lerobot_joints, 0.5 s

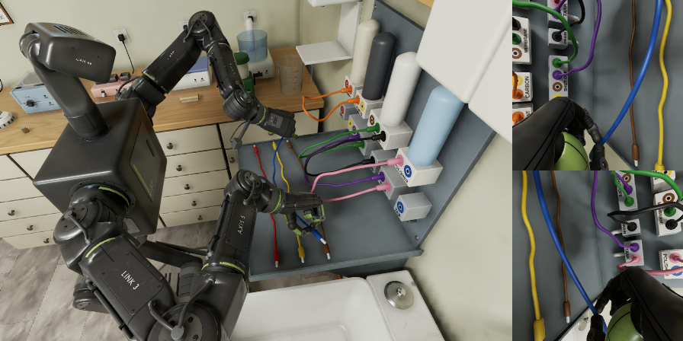R joints 101 51 -102 129 41 -78 42, 491 -199 85, 35 -47 -81, 84 54 5, 0, tips 17 35 107, 19 51 108, 7 45 62, -11 43 55, -22 42 50. L joints 121 32 -120 122 55 -75 51, 492 156 100, 30 57 -77, -85 53 7, 0, tips 17 -35 107, 19 -50 109, 6 -45 63, -10 -43 56, -22 -42 51. Torso joints 405. Base. Camera 363 -544 676, 2 70 -72, 99 -12 -9
{"right_j1.pos": 101.2, "right_j2.pos": 50.9, "right_j3.pos": -101.9, "right_j4.pos": 128.5, "right_j5.pos": 40.8, "right_j6.pos": -78.3, "right_j7.pos": 41.8, "right_grip.pos": 0, "right_thumb_x.pos": 17.0, "right_thumb_y.pos": 35.0, "right_thumb_z.pos": 106.6, "right_index_x.pos": 19.2, "right_index_y.pos": 51.0, "right_index_z.pos": 107.9, "right_middle_x.pos": 6.8, "right_middle_y.pos": 45.3, "right_middle_z.pos": 62.5, "right_ring_x.pos": -10.5, "right_ring_y.pos": 43.2, "right_ring_z.pos": 55.5, "right_little_x.pos": -22.1, "right_little_y.pos": 42.1, "right_little_z.pos": 50.5, "left_j1.pos": 120.9, "left_j2.pos": 32.2, "left_j3.pos": -120.0, "left_j4.pos": 122.4, "left_j5.pos": 55.0, "left_j6.pos": -75.3, "left_j7.pos": 50.8, "left_grip.pos": 0, "left_thumb_x.pos": 17.0, "left_thumb_y.pos": -35.4, "left_thumb_z.pos": 107.3, "left_index_x.pos": 19.5, "left_index_y.pos": -49.9, "left_index_z.pos": 108.6, "left_middle_x.pos": 6.4, "left_middle_y.pos": -44.7, "left_middle_z.pos": 62.8, "left_ring_x.pos": -9.9, "left_ring_y.pos": -43.3, "left_ring_z.pos": 55.7, "left_little_x.pos": -22.1, "left_little_y.pos": -41.8, "left_little_z.pos": 50.9, "t1.pos": 405.2, "forward.pos": 0.0, "left.pos": 0.0, "turn_left.pos": 0.0}

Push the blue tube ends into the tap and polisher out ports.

{"right_j1.pos": 105.1, "right_j2.pos": 65.4, "right_j3.pos": -99.4, "right_j4.pos": 132.9, "right_j5.pos": 51.3, "right_j6.pos": -56.7, "right_j7.pos": 18.3, "right_grip.pos": 0, "right_thumb_x.pos": 19.0, "right_thumb_y.pos": 48.0, "right_thumb_z.pos": 99.7, "right_index_x.pos": 21.3, "right_index_y.pos": 39.9, "right_index_z.pos": 100.0, "right_middle_x.pos": 6.8, "right_middle_y.pos": 45.8, "right_middle_z.pos": 62.4, "right_ring_x.pos": -10.7, "right_ring_y.pos": 43.5, "right_ring_z.pos": 55.3, "right_little_x.pos": -21.5, "right_little_y.pos": 41.7, "right_little_z.pos": 50.7, "left_j1.pos": 130.1, "left_j2.pos": 29.9, "left_j3.pos": -109.3, "left_j4.pos": 120.0, "left_j5.pos": 72.0, "left_j6.pos": -67.1, "left_j7.pos": 29.0, "left_grip.pos": 0, "left_thumb_x.pos": 20.0, "left_thumb_y.pos": -56.4, "left_thumb_z.pos": 93.9, "left_index_x.pos": 23.4, "left_index_y.pos": -31.1, "left_index_z.pos": 93.1, "left_middle_x.pos": 6.4, "left_middle_y.pos": -44.5, "left_middle_z.pos": 62.9, "left_ring_x.pos": -10.0, "left_ring_y.pos": -43.5, "left_ring_z.pos": 55.5, "left_little_x.pos": -21.7, "left_little_y.pos": -41.8, "left_little_z.pos": 50.9, "t1.pos": 404.5, "forward.pos": -0.2, "left.pos": 0.0, "turn_left.pos": 0.0}
